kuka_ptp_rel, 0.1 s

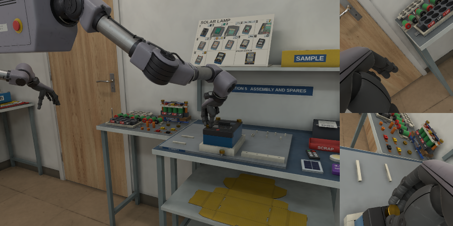R joints 3 52 77 87 -69 -68, 420 -533 128, 0 1 -100, 64 77 0, 13, tips 13 33 124, 22 61 125, 5 61 125, -12 42 56, -28 40 50. L joints -53 51 136 0 -46 51, 275 360 178, 0 0 -100, -100 0 0, 96, tips 15 12 123, 26 -105 124, 5 -106 125, -16 -106 122, -40 -102 103. Torso joints 569. Base. Camera -634 -919 451, 85 47 -23, 48 -88 -3

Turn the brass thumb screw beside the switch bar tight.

R: PTP_REL {A1 -1.06, A2 0.34, A3 1.11, A4 -0.12, A5 1.80, A6 2.20}
R: GRIP(0.0)
R: SET_thumb({thumb_x 2.6, thumb_y -0.1, thumb_z 0.2})
R: SET_ring({ring_x -0.2, ring_y 1.4, ring_z -0.2})
L: PTP_REL {A1 -0.03, A2 0.06, A3 -0.01, A4 -0.03, A5 0.03, A6 0.08}
